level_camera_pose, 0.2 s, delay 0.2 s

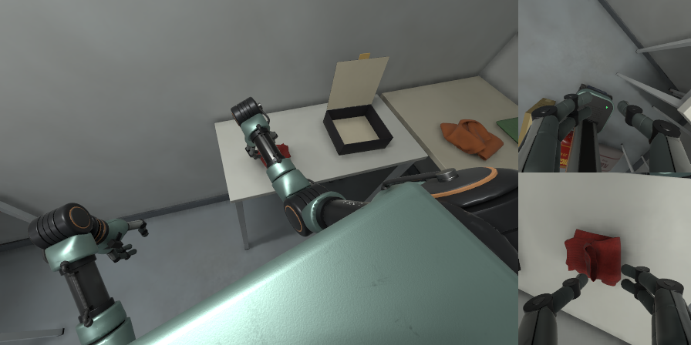R 20 660 527, 23 95 21, -84 31 -45, 46, tips 0 -32 145, 12 31 147, -12 31 147. L -352 645 176, 11 98 14, 60 -18 78, 36, tips 0 27 146, 12 -25 147, -12 -26 147. Base. Head -29 57. Camera 740, 0 84 54, 100 0 0
R505665382523595521416531455046t500500500i500500500m500500500 L412661294511598514560482578036t500500500i500500500m500500500 B500500500 E500500

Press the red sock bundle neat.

R510670385523595521416531455046 L412661294511598514560482578035
